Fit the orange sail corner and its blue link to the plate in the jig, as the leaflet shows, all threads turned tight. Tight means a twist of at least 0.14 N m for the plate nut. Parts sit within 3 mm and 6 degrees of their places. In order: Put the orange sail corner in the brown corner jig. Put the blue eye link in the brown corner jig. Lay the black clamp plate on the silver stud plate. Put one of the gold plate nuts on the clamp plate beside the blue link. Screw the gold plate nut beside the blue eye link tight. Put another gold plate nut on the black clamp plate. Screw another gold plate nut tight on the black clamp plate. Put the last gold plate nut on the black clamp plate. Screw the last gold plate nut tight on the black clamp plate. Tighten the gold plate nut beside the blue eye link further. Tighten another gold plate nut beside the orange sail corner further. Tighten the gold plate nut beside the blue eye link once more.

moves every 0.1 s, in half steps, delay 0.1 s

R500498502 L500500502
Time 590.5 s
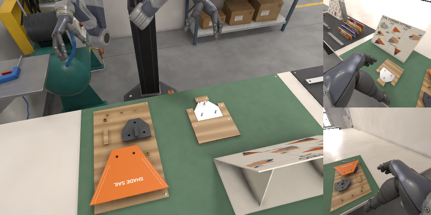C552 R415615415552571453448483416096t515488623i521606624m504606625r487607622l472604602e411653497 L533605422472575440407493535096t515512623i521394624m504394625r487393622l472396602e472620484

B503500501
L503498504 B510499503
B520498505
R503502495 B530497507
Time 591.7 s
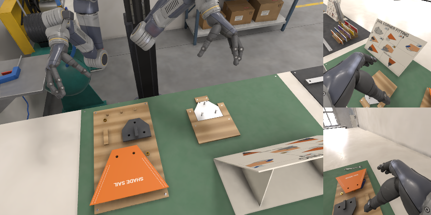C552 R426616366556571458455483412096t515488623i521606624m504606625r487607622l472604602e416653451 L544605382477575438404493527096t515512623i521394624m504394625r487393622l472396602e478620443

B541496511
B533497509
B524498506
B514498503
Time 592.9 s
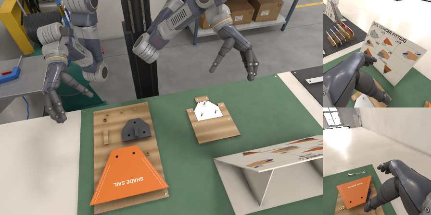C552 R433616346557571460458483411096t515488623i521606624m504606625r487607622l472604602e420653427 L550605366479575437403493524096t515512623i521394624m504394625r487393622l472396602e482620421

hold
R501504504e500506498 L501504504
R502518502e500520498 L502520502e500520500
R502534500e500534498 L502534500e502534500
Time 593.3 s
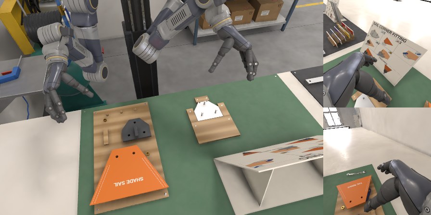C552 R433617346557571459458483411096t515488623i521606624m504606625r487607622l472604602e420655427 L550607366479575437403493524096t515512623i521394624m504394625r487393622l472396602e482622421

R500540502e500540498 L500540502e502540500
R500534502e499538496 L501536504e500536498
R501522504e499526496 L501522504e500524498
hold
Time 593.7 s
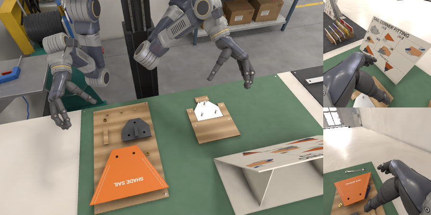C552 R433625346557571459458483411096t515488623i521606624m504606625r487607622l472604602e420661427 L550614366479575437403493524096t515512623i521394624m504394625r487393622l472396602e482629421

hold
hold
hold
hold
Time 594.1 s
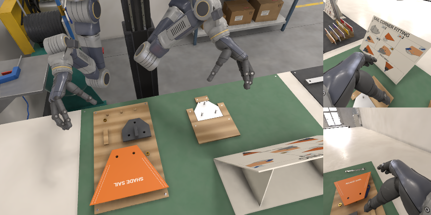C552 R433625346557571459458483411096t515488623i521606624m504606625r487607622l472604602e420663427 L550614366479575437403493524096t515512623i521394624m504394625r487393622l472396602e482630421

R504498499
R513498493503498495500
R525496483506494487500
R540494474509490482500e486490468
R550492466514488477500e478484459
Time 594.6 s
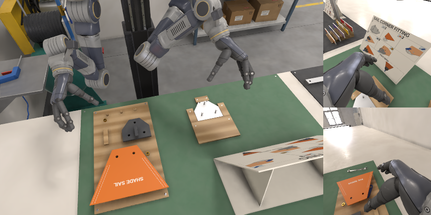C552 R437625343563568464460489409096t515488623i521606624m504606625r487607622l472604602e419661422 L550614366479575437403493524096t515512623i521394624m504394625r487393622l472396602e482630421

R560494460519488474500e476478450
R569496458525488473500e473474442
R571498458532490474500e467466435
R567502459538494476500e464456431
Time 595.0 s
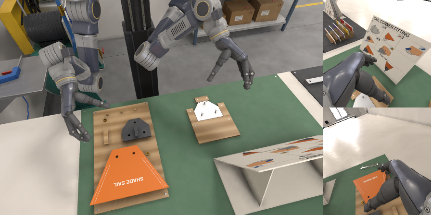C552 R450624336577561479468508406096t515488623i521606624m504606625r487607622l472604602e414657413 L549615366479575437403493524096t515512623i521394624m504394625r487393622l472396602e482630421

R559508458545500481500e460446430
R545516459552508486500e456438431
R529522458555516491500e455430435
R508528458555524498500e455426444
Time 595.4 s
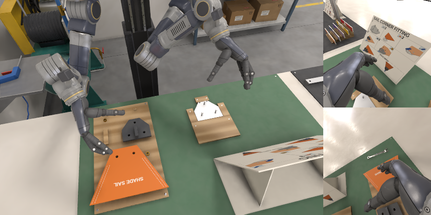C552 R464626326585552501471549418096t515488623i521606624m504606625r487607622l472604602e403642394 L550615366479575437403493524096t515512623i521394624m504394625r487393622l472396602e482630421

R486530458553534502500e454422452
R465530458550542505500e455420458
R449526457546546507500e461420465
R438520461540548509500e466424472
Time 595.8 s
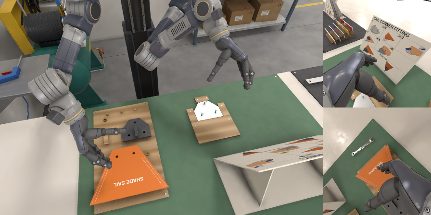C552 R459634316584554499452575455096t515488623i521606624m504606625r487607622l472604602e394625385 L549615366479575437403493524096t515512623i521394624m504394625r487393622l472396602e482630421

R430512466532548508500e472430479
R431506470526544509500e477438486
R439500477520538508500e484448489
R452496485513532506500e488462492
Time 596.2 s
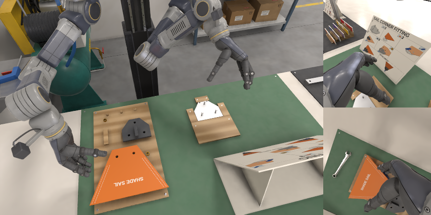C552 R446636308579560486438578490096t515488623i521606624m504606625r487607622l472604602e389614382 L549614366479575437403493524096t515512623i521394624m504394625r487393622l472396602e482630421

R468496492509522504500e493472495
R485498497 L502500502
R498498500500502500500
hold
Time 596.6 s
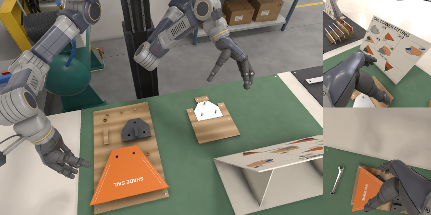C552 R437637304573564477436576506096t515488623i521606624m504606625r487607622l472604602e387608382 L549615366479575437403493524096t515512623i521394624m504394625r487393622l472396602e482630421

hold
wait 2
R503498506
R503496507
R503496506
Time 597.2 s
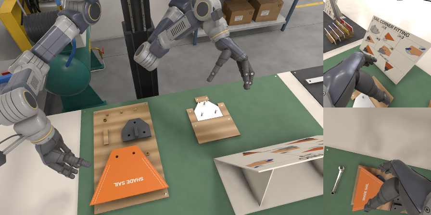C552 R438636305574564477436576506096t515488623i521606624m504606625r487607622l472604602e386608382 L549615366479575437403493524096t515512623i521394624m504394625r487393622l472396602e482630421

hold
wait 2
L502498502
L501494496496500503500
L499488486491500506500e511502492
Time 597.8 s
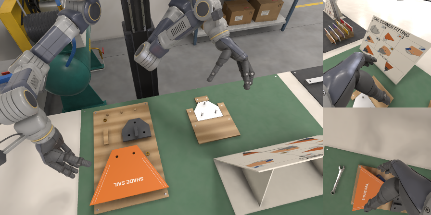C552 R438636305574564477436576506096t515488623i521606624m504606625r487607622l472604602e387608382 L549614365479574436403493524096t515512623i521394624m504394625r487393622l472396602e482629421

L497482476488498510500e518506488
L498478466484498513500e524506485
L496472458481498516500e527506483
L493468452479498520500e533506479
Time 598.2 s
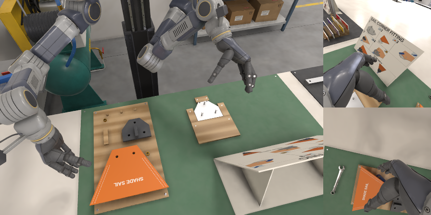C552 R438636305574564477436576506096t515488623i521606624m504606625r487607622l472604602e387608382 L548609357473564428404486524096t515512623i521394624m504394625r487393622l472396602e487631418

L492464447477500527500e540506476
L489462443475502531500e546506475
L487462441478502535500e550506474
L482462438481504538500e556506475
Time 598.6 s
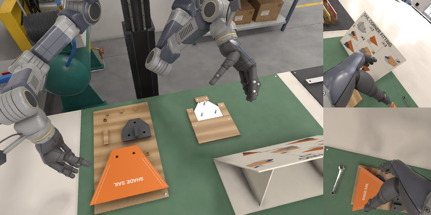C552 R438636305574564477436576506096t515488623i521606624m504606625r487607622l472604602e386608382 L545600343460543419409469528096t515512623i521394624m504394625r487393622l472396602e497632412

L474462438482506542500e561506476
L462462438486510545500e565504477
L444460440491516547500e567500479
L422460444498522543500e565494479
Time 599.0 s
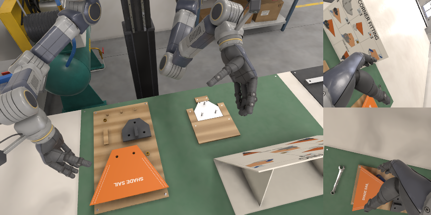C552 R438636305574564477436576506096t515488623i521606624m504606625r487607622l472604602e386608382 L535591328444519420426445539096t515512623i521394624m504394625r487393622l472396602e511632408

L402466454504524532500e557488481
L387474465508526521500e549484480
L379484476513526514500e541480482
L381498486518524507500e539474482
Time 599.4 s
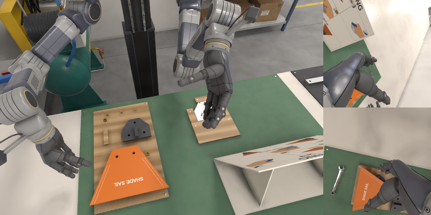C552 R438636305574564477436576506096t515488623i521606624m504606625r487607622l472604602e386608382 L511585320427512433446430546096t515512623i521394624m504394625r487393622l472396602e522629403

L391512492521522502500e537472483
L404530496525518501500e536472485
L418544497528512499500e536472487
L435556500530506496500e536470487
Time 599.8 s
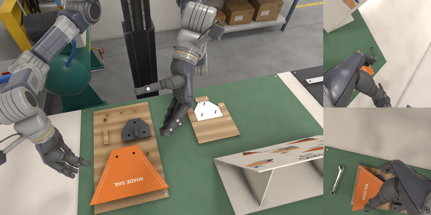C552 R438636305574564477436576506096t515488623i521606624m504606625r487607622l472604602e386608382 L489592318419522446453421538096t515512623i521394624m504394625r487393622l472396602e530623400

L454566503532500496500e537470489
L472572503534496496500e535468489
L490574502533492494500e531468490
L504574501531486492500e529470492
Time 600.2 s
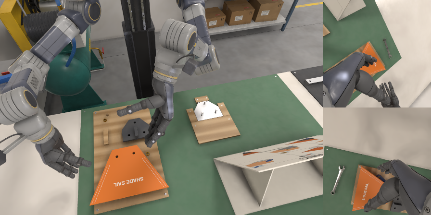C552 R438636305574564477436576506096t515488623i521606624m504606625r487607622l472604602e386608382 L481607318421536451450415518096t515512623i521394624m504394625r487393622l472396602e536618399

L517570503529484492500e527470493
L525564503527482493500e526472495
L531560502525480493500e522472496
L535552501523480494500e518476499
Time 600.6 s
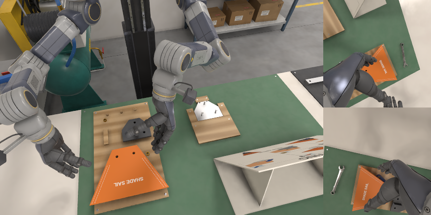C552 R438636305574564477436576506096t515488623i521606624m504606625r487607622l472604602e386608382 L487625317431553450444418489096t515512623i521394624m504394625r487393622l472396602e544611398

L537544503519482494500e514480497
L535536503515484495500e512486500
L531528504511486496500e510486498
L525520503509488496500e508484498
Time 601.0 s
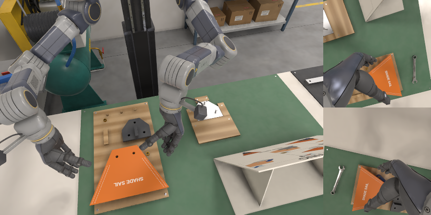C552 R438636305574564477436576506096t515488623i521606624m504606625r487607622l472604602e386608382 L494634317440562449444422472096t515512623i521394624m504394625r487393622l472396602e547608398

L517514503506492497500
L511506504504496497500
hold
hold
